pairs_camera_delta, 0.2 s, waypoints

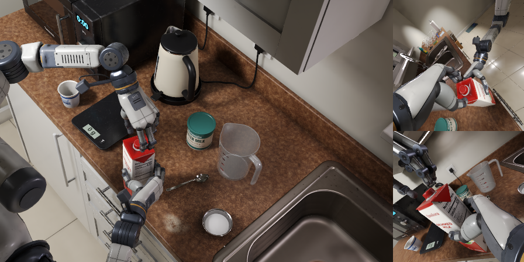R -160 102 1326, -42 -55 72, 90 -30 30, 61, tips 14 10 124, 21 85 125, 4 85 126, -12 86 122, -27 88 110. L -151 18 1232, -5 63 77, -62 -62 48, 50, tips 15 -14 124, 24 -80 125, 6 -79 125, -10 -40 66, -21 -39 60. Camera 1248, 8 -61 -79

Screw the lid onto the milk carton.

R: position x=+0 y=+1 z=+1 rotation rx=-0.1 ry=+0.0 rz=+0.0 grip=-15 thumb thumb_x=+1 thumb_y=+25 thumb_z=-3 index index_x=-1 index_y=-15 index_z=-1 middle middle_x=+1 middle_y=-8 middle_z=-1 ring ring_x=+0 ring_y=-2 ring_z=+0 little little_x=+0 little_y=+1 little_z=-1 | L: position x=+0 y=-8 z=-9 grip=+1 thumb thumb_x=+0 thumb_y=+0 thumb_z=+1 index index_x=+0 index_y=-1 index_z=+0 middle middle_x=+0 middle_y=+0 middle_z=+0 ring ring_x=+0 ring_y=+0 ring_z=+0 little little_x=+1 little_y=+0 little_z=+0
